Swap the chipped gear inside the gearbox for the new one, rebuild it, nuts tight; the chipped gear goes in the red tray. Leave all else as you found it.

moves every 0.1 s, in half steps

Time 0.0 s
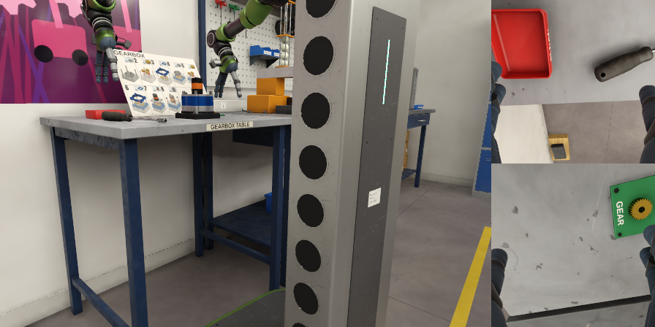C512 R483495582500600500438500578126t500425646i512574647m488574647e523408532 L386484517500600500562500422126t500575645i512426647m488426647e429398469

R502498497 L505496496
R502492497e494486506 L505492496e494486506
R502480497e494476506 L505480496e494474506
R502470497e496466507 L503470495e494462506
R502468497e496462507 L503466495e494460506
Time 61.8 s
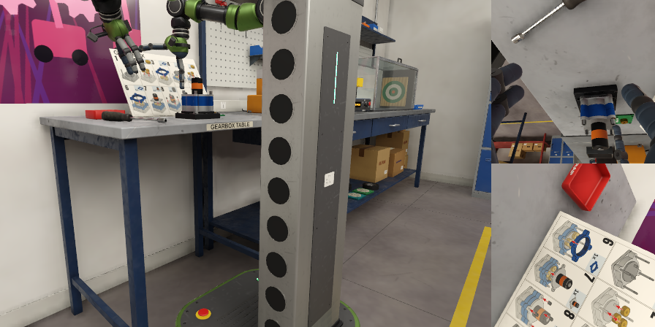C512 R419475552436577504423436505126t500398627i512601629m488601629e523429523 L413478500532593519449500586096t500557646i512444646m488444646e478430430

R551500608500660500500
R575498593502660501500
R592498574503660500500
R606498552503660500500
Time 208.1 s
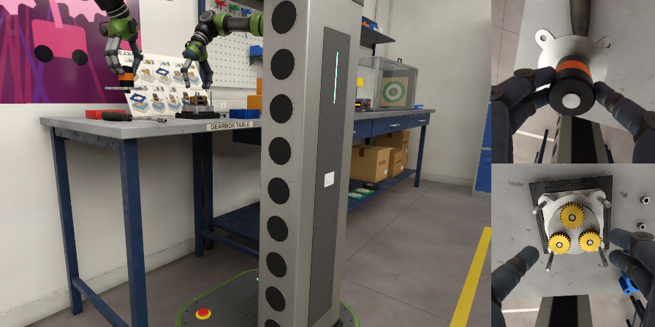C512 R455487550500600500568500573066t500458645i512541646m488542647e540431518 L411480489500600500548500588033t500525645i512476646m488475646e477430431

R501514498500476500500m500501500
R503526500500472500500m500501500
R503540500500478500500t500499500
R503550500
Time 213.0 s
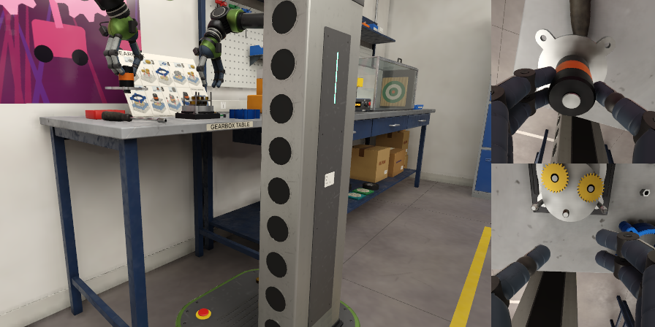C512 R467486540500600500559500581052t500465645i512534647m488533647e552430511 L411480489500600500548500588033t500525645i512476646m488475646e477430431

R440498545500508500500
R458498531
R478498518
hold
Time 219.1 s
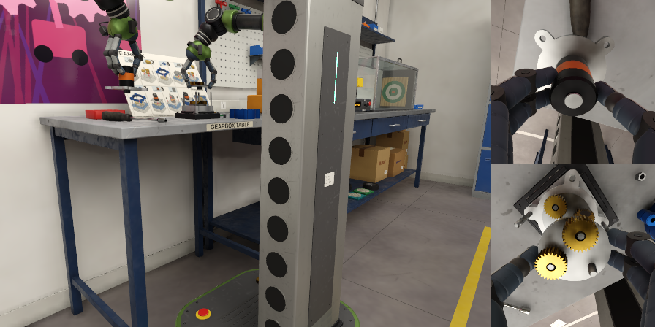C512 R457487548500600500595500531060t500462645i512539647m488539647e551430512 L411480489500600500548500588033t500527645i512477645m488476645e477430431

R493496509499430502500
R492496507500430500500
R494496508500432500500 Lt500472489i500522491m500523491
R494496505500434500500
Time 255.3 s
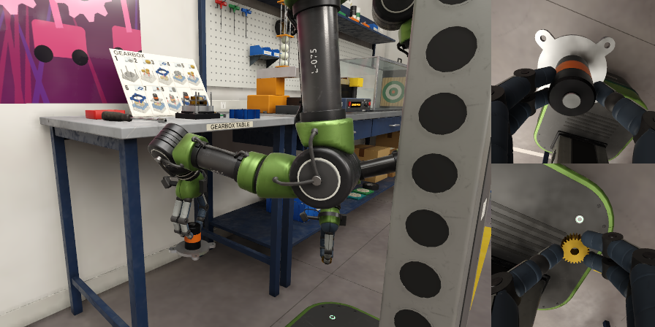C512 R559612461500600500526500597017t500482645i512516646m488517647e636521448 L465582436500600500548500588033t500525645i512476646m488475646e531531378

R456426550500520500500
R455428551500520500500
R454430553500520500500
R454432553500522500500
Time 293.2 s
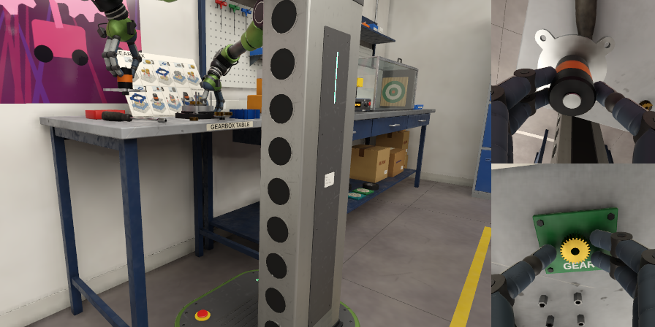C512 R465512598500600500568500573032t500475645i512524647m488524646e523427543 L410482487500600500547500588033t500526645i512477646m488475646e478431429

hold
hold
Rt500504500i500495500m500495500
hold
Rt500504500i500495500
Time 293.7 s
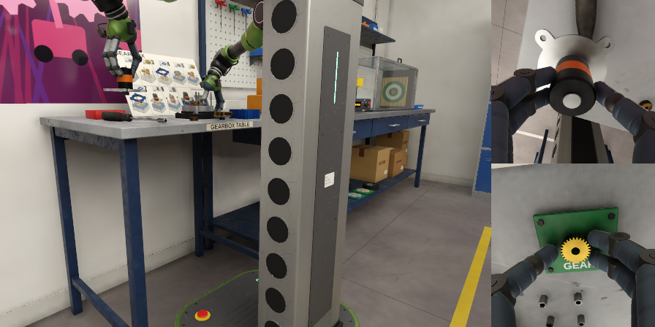C512 R465512598500600500568500573026t500478645i512521647m488521646e523427543 L411482487500600500547500588033t500526645i512477646m488475646e478431429

Rt500504500i500495500m500495500
Rt500504500i500495500m500495500
Rt500504500i500495500
Rt500501500i500499500m500499500
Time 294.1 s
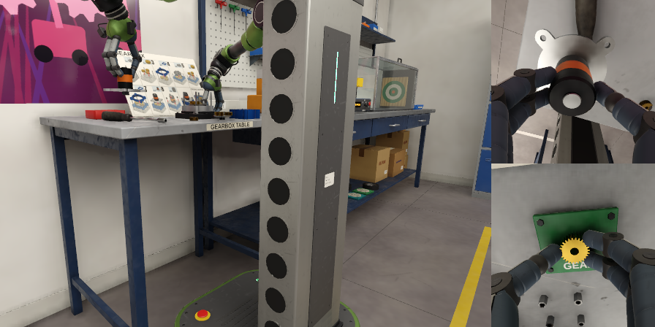C512 R465512598500600500568500573019t500481646i512517647m488517647e523427543 L411482487500600500547500588033t500526645i512477646m488475646e478431429

Rt500506498i500495498m500496498
Rt500512495i500491496m500491497
Rt500516493i500487495m500488495
R503494500
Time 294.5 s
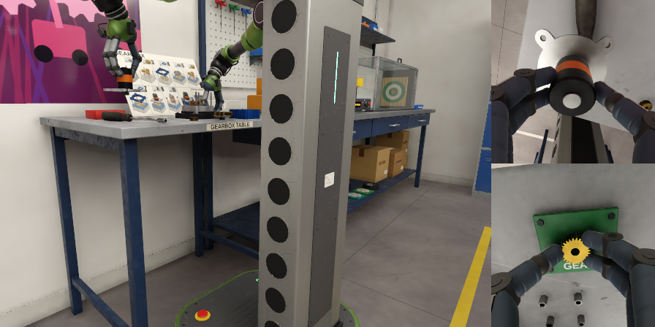C512 R465512598500600500568500573016t500483644i512517646m488516646e523427543 L410482487500600500547500588033t500526645i512477646m488475646e478431429

R503484500m500488496
R501472498
R501460498t500514495i500487495
R501448498
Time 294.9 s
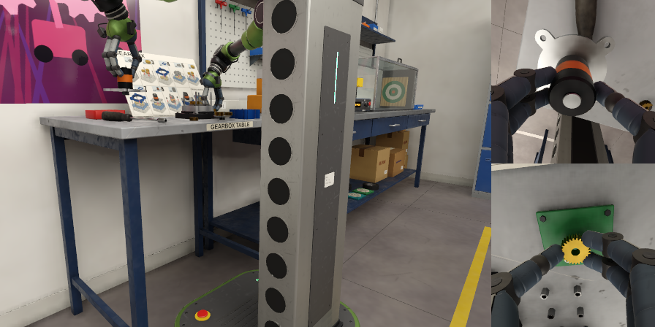C512 R465508598500600500568500573016t500483644i512517646m488516646e523427542 L411482487500600500547500588033t500526645i512477646m488475646e478431429

R501434498
R501422498
R501412498
R501412488500496500500
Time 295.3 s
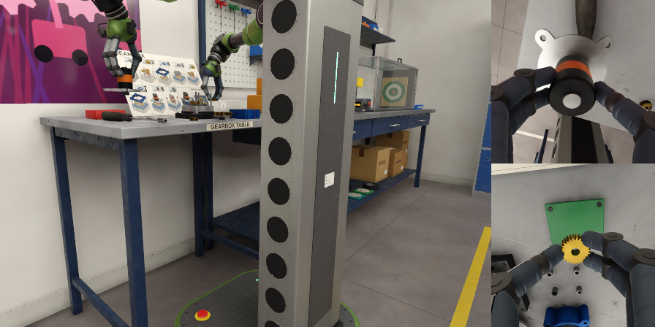C512 R465496598500600501568500573016t500483644i512516646m488516646e525428539 L411482487500600500547500588033t500526645i512477646m488475646e478431429

R498420473500488500500
R496440446500480500500
R493466418498472499500
R491486399498466499500
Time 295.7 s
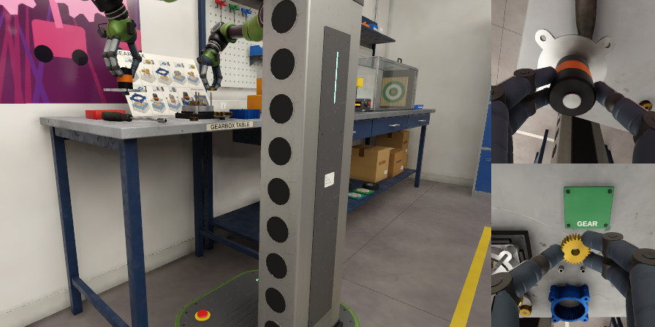C512 R464487589500600501560499580016t500483644i512516646m488516646e527429535 L411482487500600500547500588033t500526645i512477646m488475646e478431429

R491496389498462499500
R489500387500462500500
R492502387499460502500
R493502393499462502500
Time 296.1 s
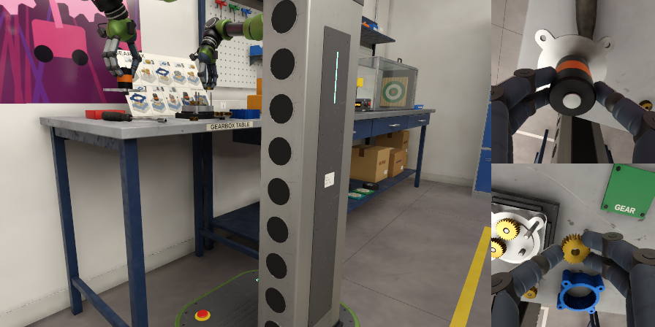C512 R462487571500600501541499591016t500483644i512516646m488516646e530431527 L410482487500600500547500588033t500526645i512477646m488475646e478431429

R492502400497464500500
R492502413498470499500
R495502422498474499500
R495500438500478500500
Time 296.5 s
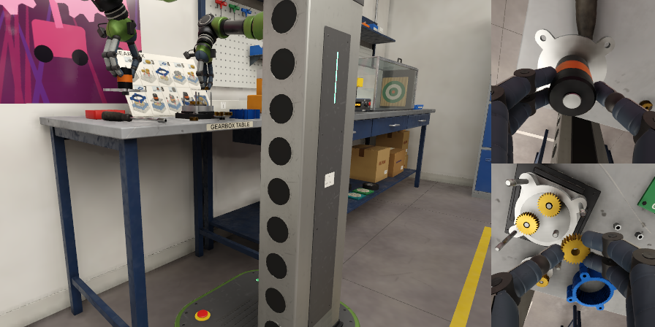C512 R461487557500600501525499597016t500483644i512516646m488516646e533432522 L410482487500600500547500588033t500526645i512477646m488475646e477431429

R498500450499484502500
R499498466499488502500
hold
hold
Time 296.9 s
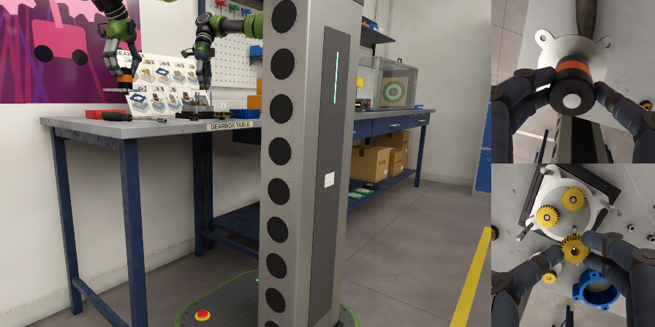C512 R460487552500600500518500598016t500483644i512516646m488516646e535432520 L410482487500600500547500588033t500526645i512477646m488475646e477431429

hold
R503500500
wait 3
R501502498
R501506498
R501510498503500500500
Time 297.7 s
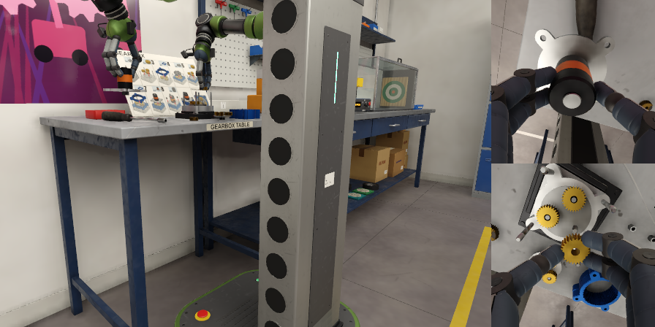C512 R460488552500600500518500598016t500483644i512516646m488516646e535432520 L410482487500600500547500588033t500526645i512477646m488475646e477431429

R503512500
R503514500
R503514500503500500500
R501514498
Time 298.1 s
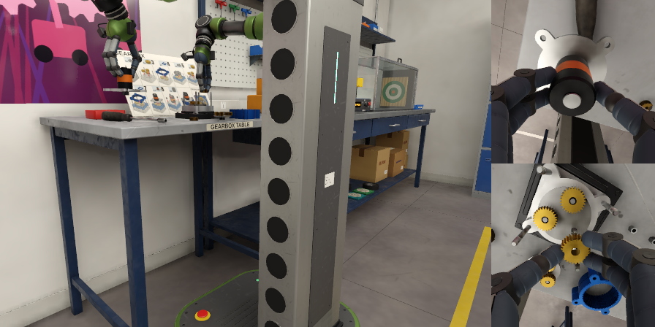C512 R460490552500600501518499598016t500483644i512516646m488516646e535432520 L410482487500600500547500588033t500526645i512477646m488475646e477431429

R501514498503500500500
R501514498
R501514498504500501500
R501514498
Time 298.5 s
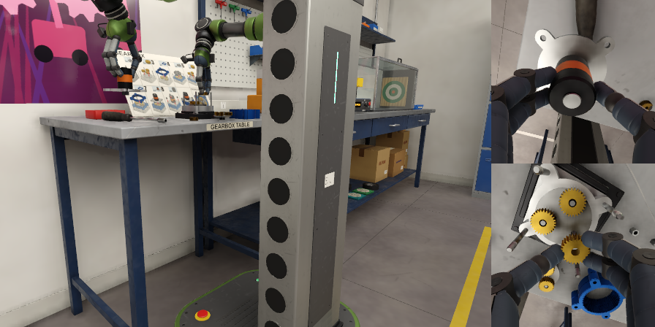C512 R460493552500600503518497598016t500483644i512516646m488516646e535432520 L410482487500600500547500588033t500526645i512477646m488475646e477431429

R501514498
R503514500
R503512500
R503512500
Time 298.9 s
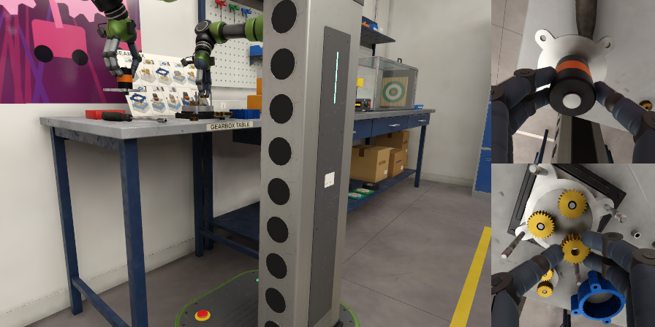C512 R460495552500600504518496598016t500483644i512516646m488516646e535432519 L410482487500600500547500588033t500526645i512477646m488475646e477431429

R501512498
R501514498
R501514498
R501514498t500513495m500487495
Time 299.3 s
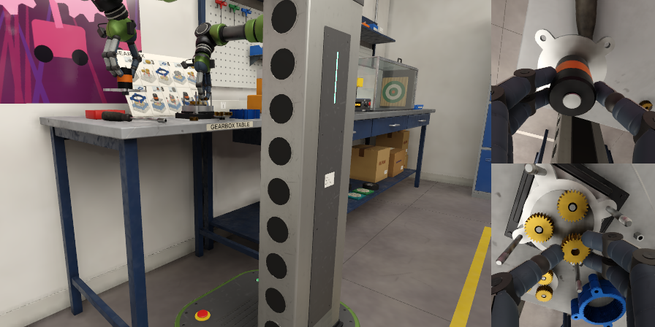C512 R460498552500600504518496598016t500483644i512516646m488516646e535432520 L410482487500600500547500588033t500526645i512477646m488475646e477431429

R503514500
R503514500
R503514500
hold
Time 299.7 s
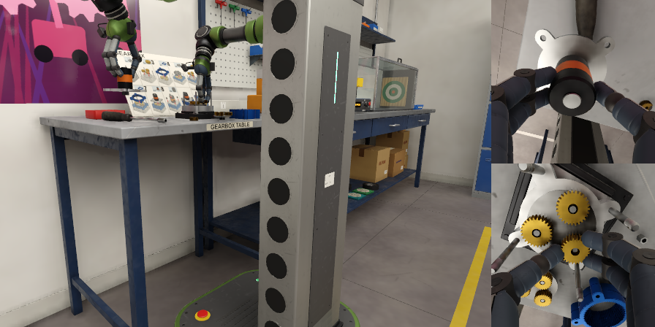C512 R460500552500600504518496598016t500483644i512516646m488516646e535432520 L410482487500600500547500588033t500526645i512477646m488475646e477431429

R501504498
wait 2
Rt500507498i500493498m500493498
Rt500501500i500499500m500499500
Rt500499500i500501500m500501500
Rt500498500i500503500m500503500
Rt500498500
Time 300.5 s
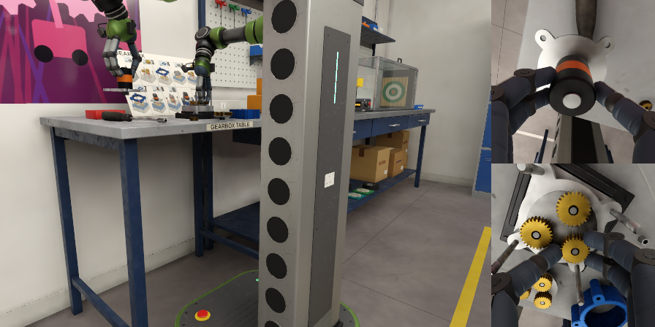C512 R460501552500600504518496598021t500480645i512519647m488518647e535432520 L410482487500600500547500588033t500526645i512477646m488475646e477431429

hold
R503500500
hold
R503494500t500499500
R503484500
R501468498i500501500m500501500
